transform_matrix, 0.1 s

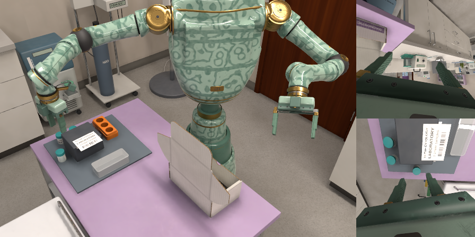R 383 -623 164, 0 -1 -100, 64 77 -1, 51. L 534 184 205, 75 -24 -62, 45 87 21, 110. Base. Camera 1311 -248 911, -78 5 -62, 7 100 -1
right matrix: -0.768 0.641 0.003 0.383 0.641 0.768 -0.011 -0.623 -0.010 -0.006 -1.000 0.164; gripper: 0.051
left matrix: -0.488 0.451 0.747 0.534 0.435 0.868 -0.239 0.184 -0.756 0.209 -0.620 0.205; gripper: 0.110
base: 0.000 0.000 0.000

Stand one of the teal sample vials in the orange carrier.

right matrix: -0.768 0.640 0.003 0.394 0.640 0.768 -0.011 -0.632 -0.009 -0.007 -1.000 0.135
left matrix: -0.489 0.451 0.747 0.534 0.436 0.868 -0.239 0.184 -0.756 0.209 -0.620 0.204
